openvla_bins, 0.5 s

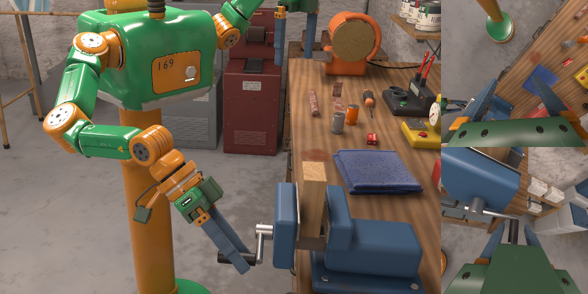R 34 175 659, 62 78 2, -11 11 -99, 44. L 161 -199 916, 0 89 46, 79 -28 54, 80. Camera 1435, 0 -89 -46

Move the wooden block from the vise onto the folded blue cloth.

119 117 128 128 128 128 139 127 133 123 125 112 129 236
